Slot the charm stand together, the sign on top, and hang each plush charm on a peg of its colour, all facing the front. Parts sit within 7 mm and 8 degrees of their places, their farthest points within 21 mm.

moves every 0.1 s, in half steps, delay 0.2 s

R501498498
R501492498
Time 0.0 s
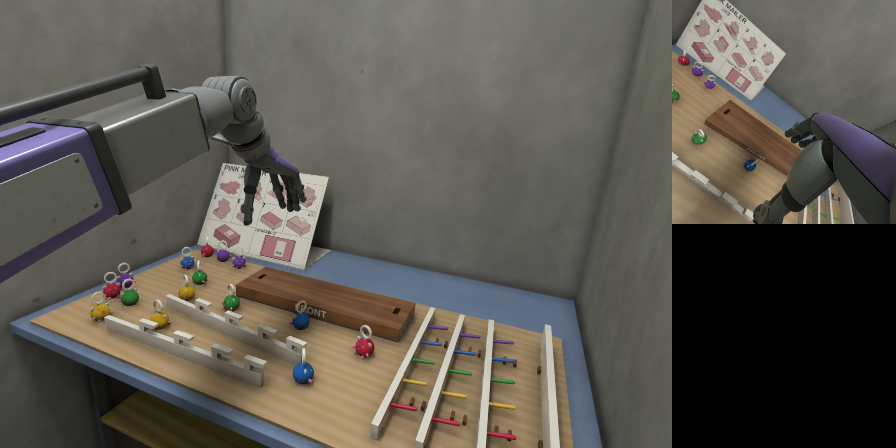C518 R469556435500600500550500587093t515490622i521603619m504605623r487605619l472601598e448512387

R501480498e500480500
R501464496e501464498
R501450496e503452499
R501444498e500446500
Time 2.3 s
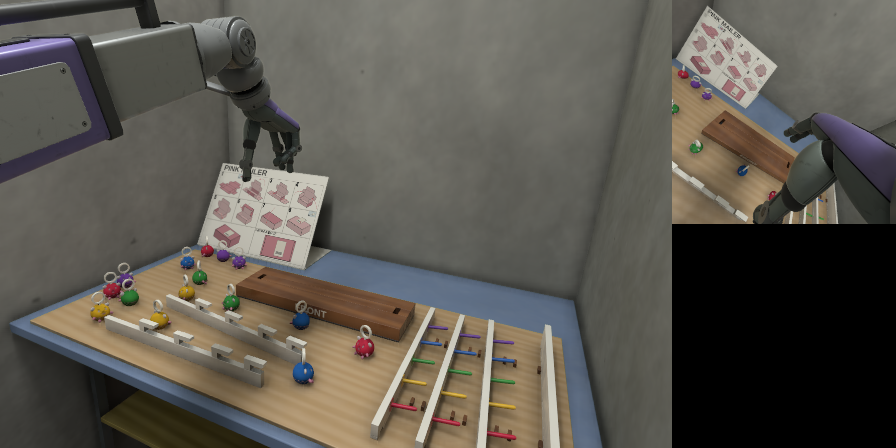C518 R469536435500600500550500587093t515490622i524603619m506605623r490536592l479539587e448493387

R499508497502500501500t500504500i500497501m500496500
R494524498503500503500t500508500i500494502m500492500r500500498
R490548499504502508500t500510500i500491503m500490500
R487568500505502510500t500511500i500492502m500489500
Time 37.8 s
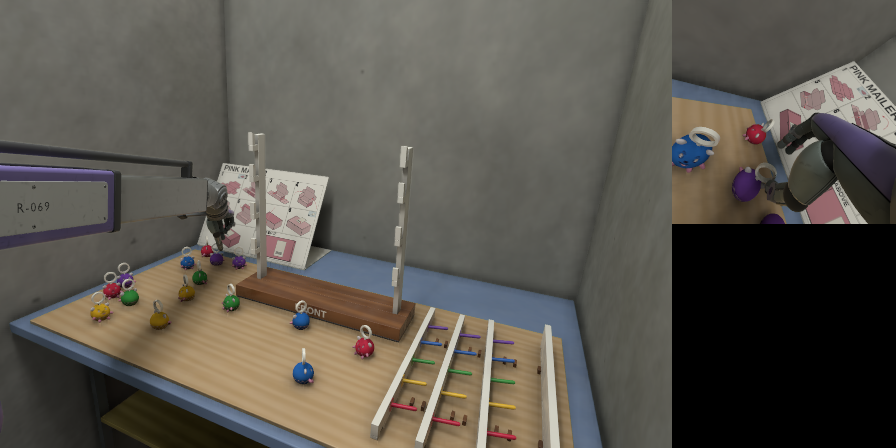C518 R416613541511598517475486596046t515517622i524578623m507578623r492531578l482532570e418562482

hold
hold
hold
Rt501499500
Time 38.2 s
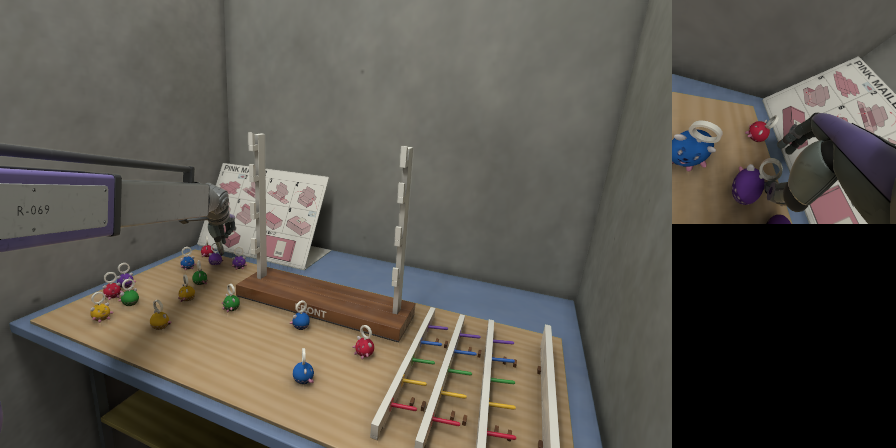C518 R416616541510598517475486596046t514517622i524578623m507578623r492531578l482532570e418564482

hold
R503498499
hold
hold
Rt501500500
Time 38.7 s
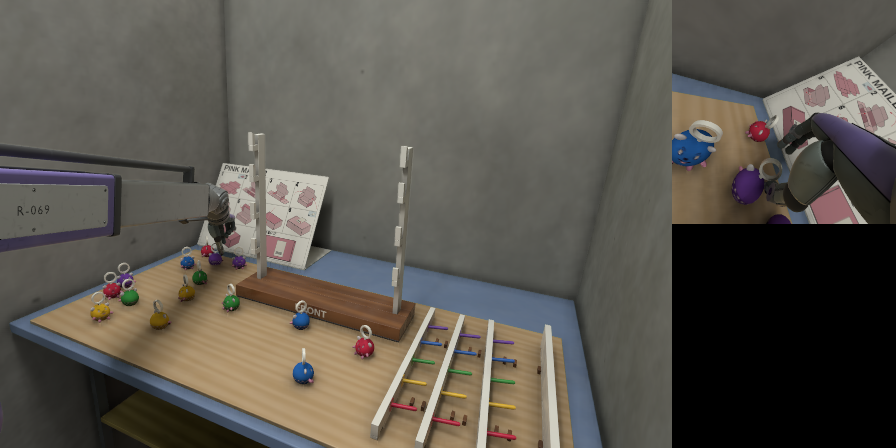C518 R417616541510598517475486596047t515516622i524578623m507578623r492531578l482532570e418564483

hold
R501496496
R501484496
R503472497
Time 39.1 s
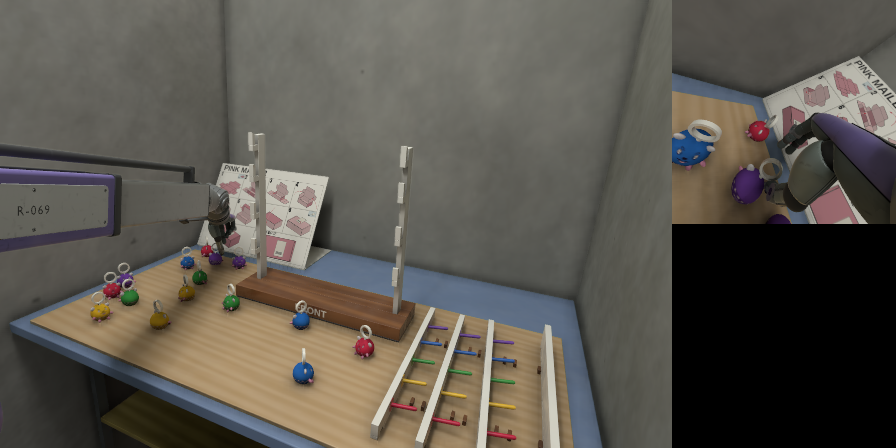C518 R417616541510598517475486596047t515517622i524578623m507578623r492531578l482532570e418564483

R503464497
R503466497
R503478497t499500500
hold
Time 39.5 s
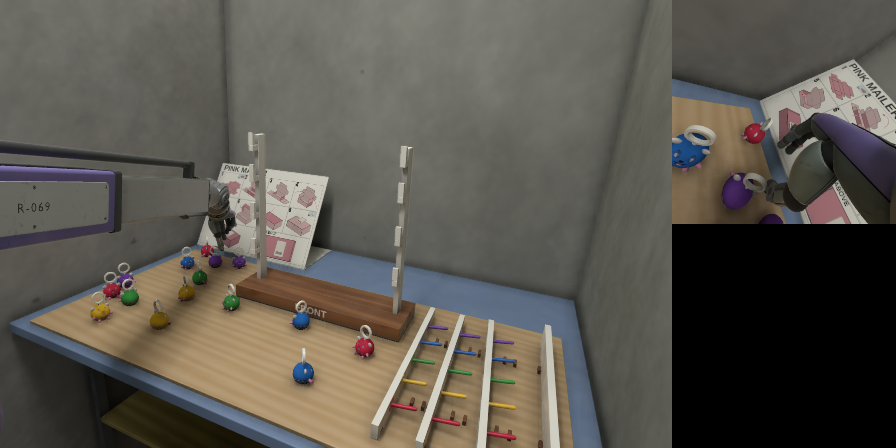C518 R417610541510598518475485596047t516516622i524578623m507578623r492531578l482532570e419559482

hold
hold
R505496493499500502500
R508496488497498503500
R509496482491498507500
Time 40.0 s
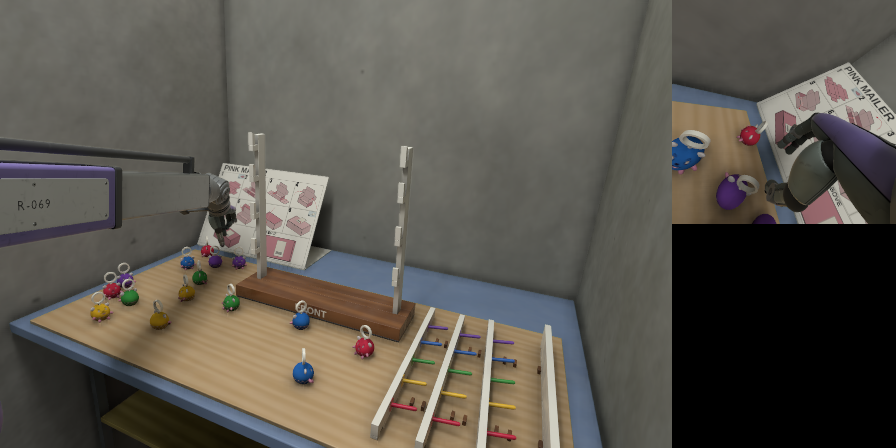C518 R417609541510598517475486596047t515517622i524578623m507578623r492531578l482532570e419558482

R505496474485500512500
R499494468483502513500
R490494467481502512500
R488504473483504511500
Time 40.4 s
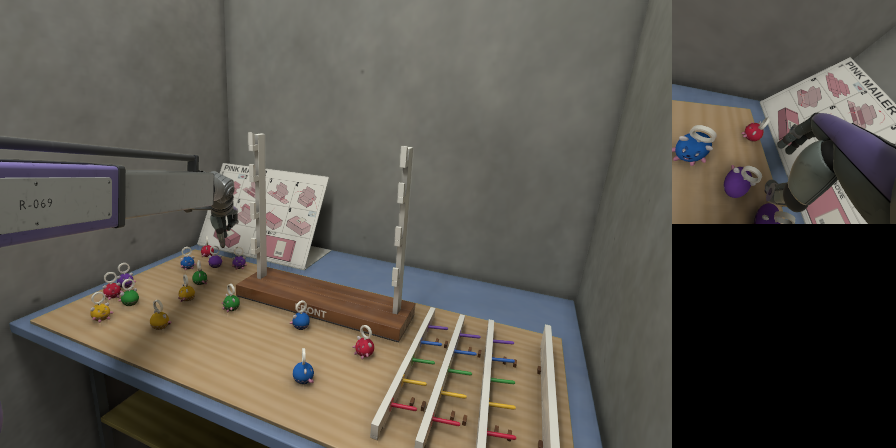C518 R418609537504599510475491597047t515517622i524578623m507578623r492531578l482532570e423556481

R490516481488504509500
R493526489
R498526495
R499516497
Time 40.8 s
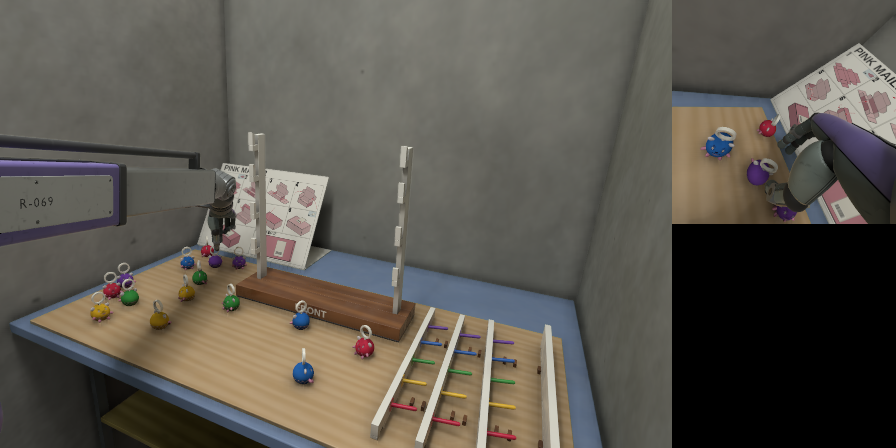C518 R416611532497600500478500598047t515517622i524578623m507578623r492531578l482532570e423557481

hold
hold
hold
hold
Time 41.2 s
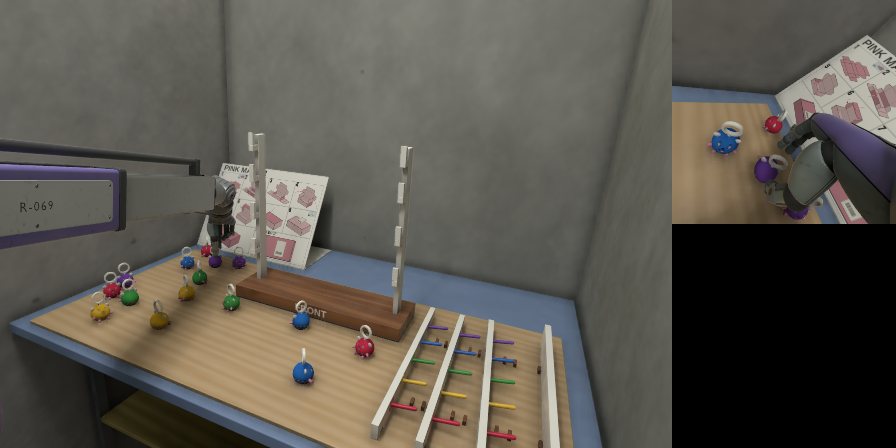C518 R415615531497600499478500598047t515517622i524578623m507578623r492531578l482532570e422559481

R501506498
R499516497
R499526497
R499528497t500501500i500498500m500498500
R499526497500498500500t500504500i500495500m500494500
R499520497t500508500i500491500m500491500
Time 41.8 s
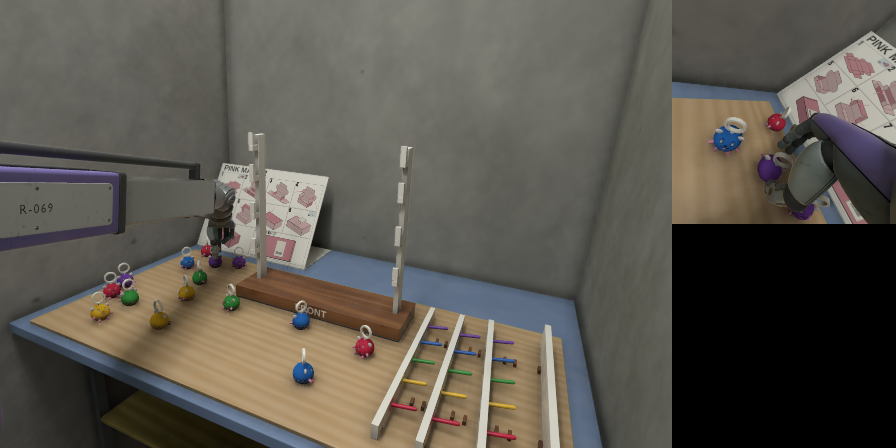C518 R415618531497600499478500598047t515517622i524578623m507578623r492531578l482532570e422563481

R499510497t500510500i500495500m500494500
R499502497t500503500i500494500m500494500
Rt500499500i500498500m500498500
R501498498t501503499i499496500m499496499r500499498l500500499
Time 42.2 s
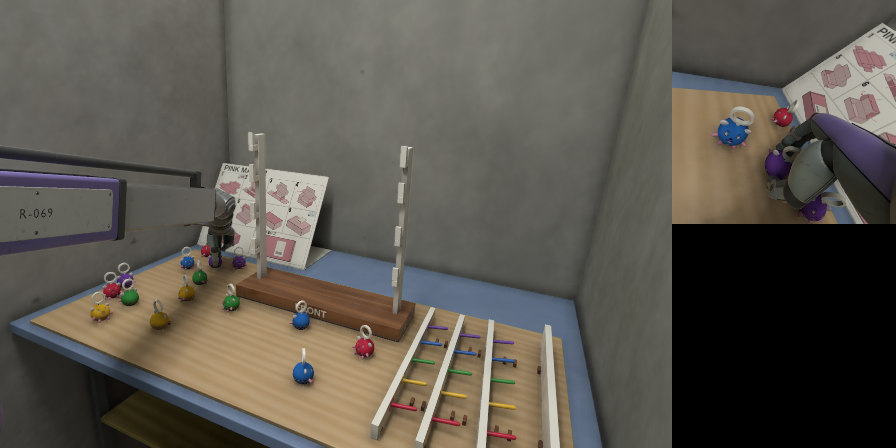C518 R415623531497600499477500597033t515523622i524571623m507571623r492531578l482532570e422567481

Rt501510497i499495499m499495498r500499496l501499497
Rt502512497i499494499m499494498l502499496
Rm500495498r500499496l502499496
Rt501513497i499492499m500493498r500499496l502500496
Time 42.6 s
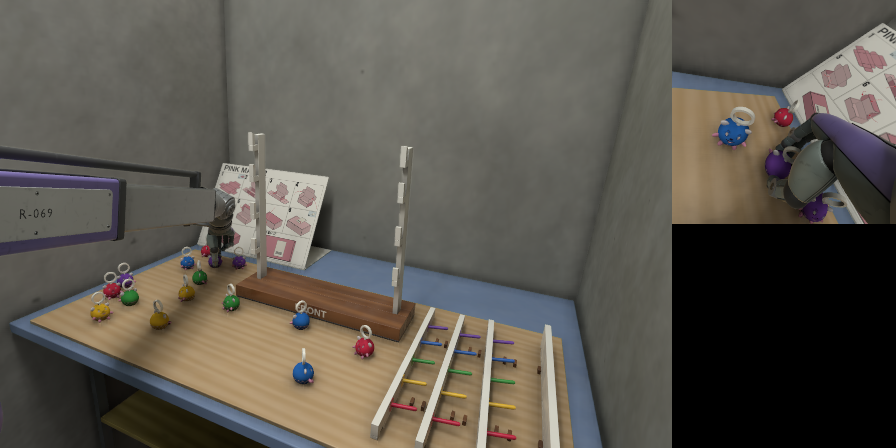C518 R415623531497600499477500597031t515523622i524569623m506569623r492531576l483531567e422567481

Rr500499496l501499496
Rr500499496l501499496
R501494498r500499496l501499496
R501482496
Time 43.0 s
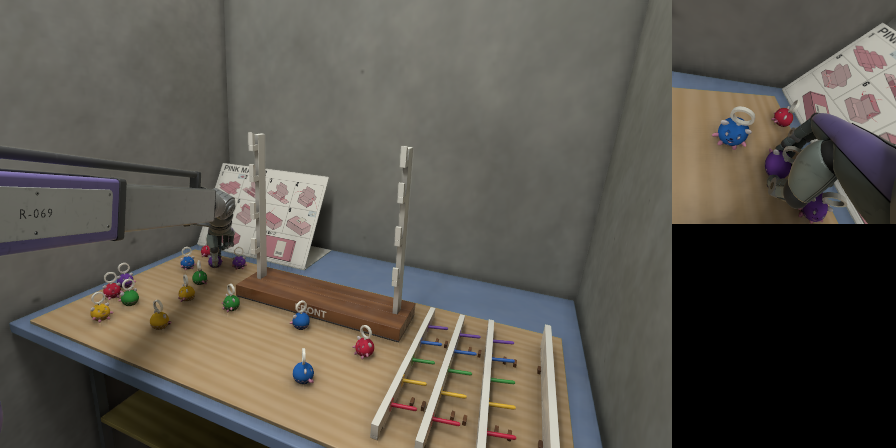C518 R415623531497600499477500597031t515523622i524569623m506568623r492530572l484530562e422567481

R503466491t500513497r500499496
R511458468501494496500
R521460442504488495500m500494498r500499496l500501499
R531464418505482493500
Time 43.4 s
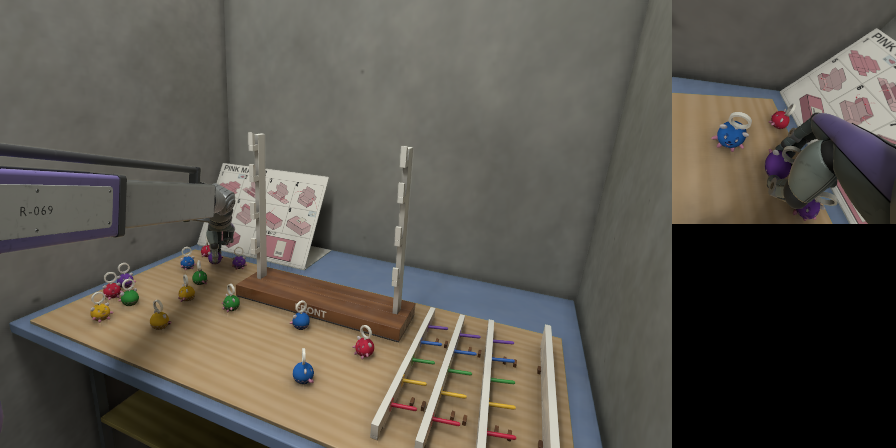C518 R415619530497600499477500597031t515523622i524569623m506568623r492529569l484530559e422564481

R537466401505478491500
R539468395507476492500r500500497l500501499
R542470392507476492500
R544472393505476491500
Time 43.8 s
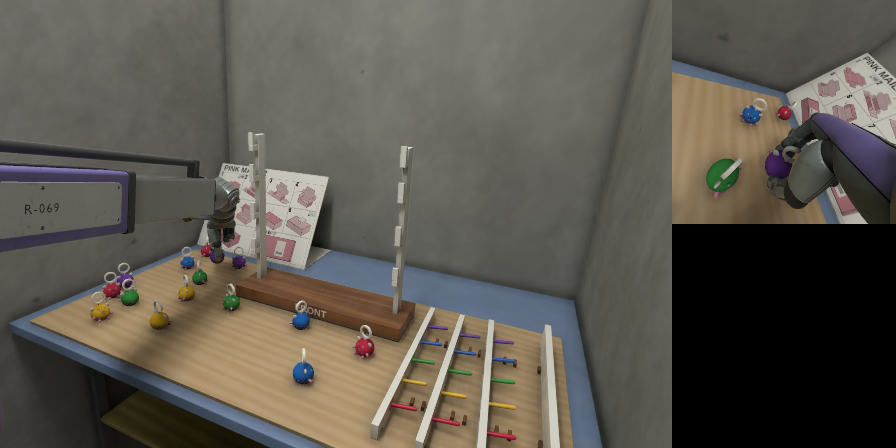C518 R422612513503600503464498593031t514523622i524569623m506568623r492528567l484530558e427557465

R544474393505476493500
R545476397504476495500
R546478400504476495500r500501498
R546480406504478495500
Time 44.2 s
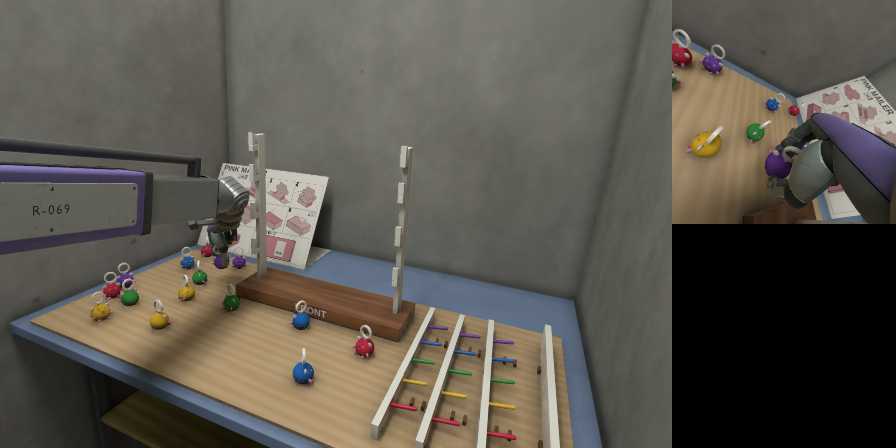C518 R431606491507599509448496585031t514523622i524569623m506568623r492528565l483531556e435553443

R547482410503478497500
R544486418503478499500
R544488424502478501500
R545492433500480500500
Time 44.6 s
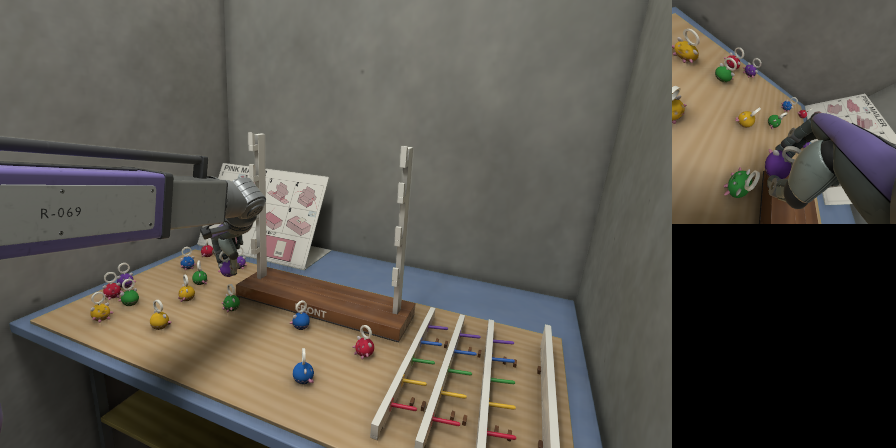C518 R441602469508599515433494574031t514523622i524569623m506568623r492529564l483531556e447549422

R545496438499482502500
R542500447499482504500
R541504455498484506500
R543510462497484509500
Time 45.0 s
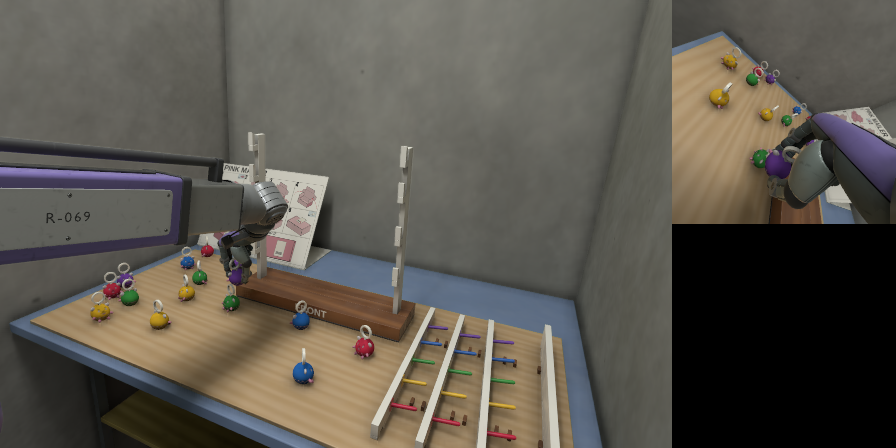C518 R449601458505598517425493565031t514523622i524569623m506568623r492529564l483531556e454548414

R547514468494484511500
R556520467493480508500
R563524465493478508500
R568526463492476506500
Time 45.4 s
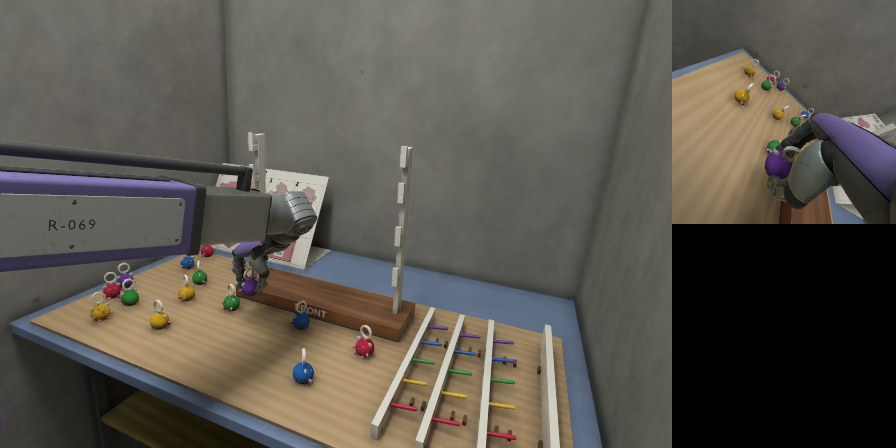C518 R459604449496599514417489554031t514523622i524569623m506568623r492529564l483531556e471552411

R572526464490476503500
R576526465490474499500
R578528466489474496500
R578528466488474492500
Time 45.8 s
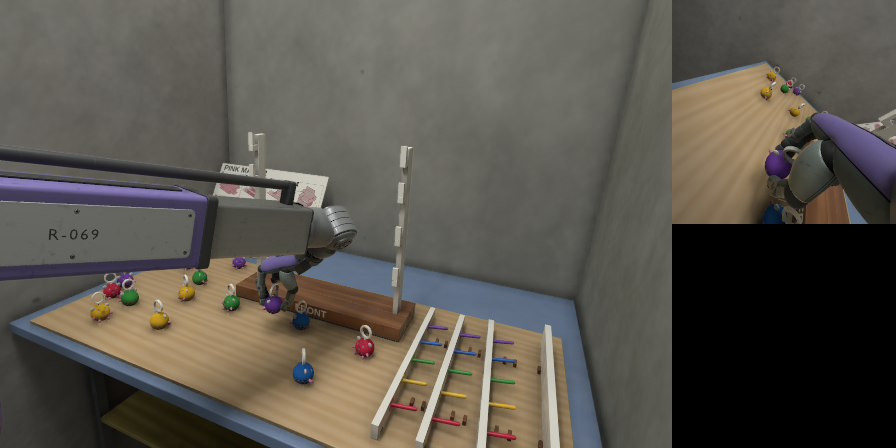C518 R474610441491599507408489539031t514523622i524569623m506568623r492529564l483531556e488557413

R575528467489476490500
R568524471491478490500
R552522478493482491500
R530522487496488494500
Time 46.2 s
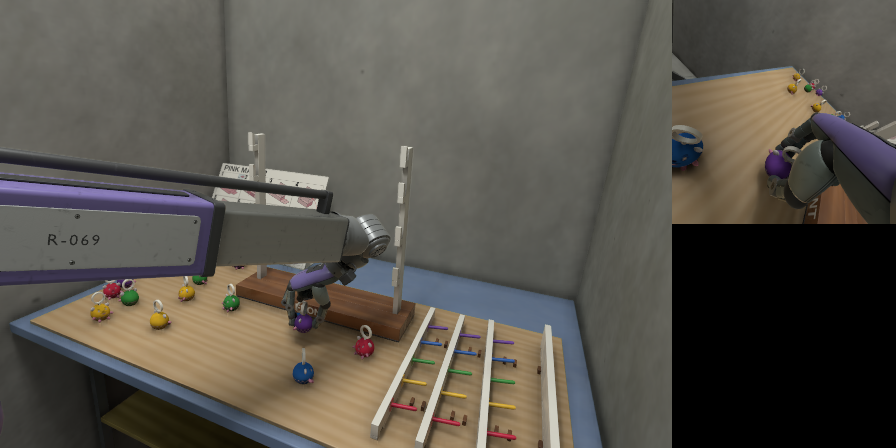C518 R488615435496600500403496525031t514523622i524569623m506568623r492529564l483531556e499560415

R513522494
R503524497499500497500
R501522498
R498512499
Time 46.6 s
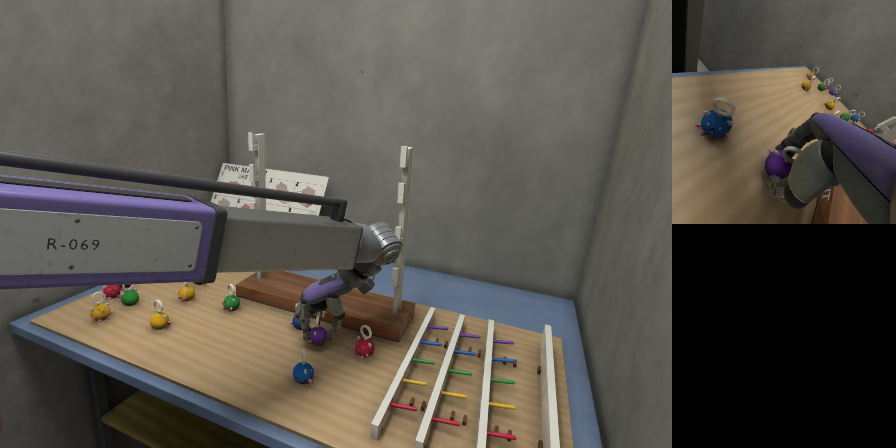C518 R494621432499600497402499518031t514523622i524569623m506568623r492529564l483531556e505565417

R498504499
hold
hold
hold
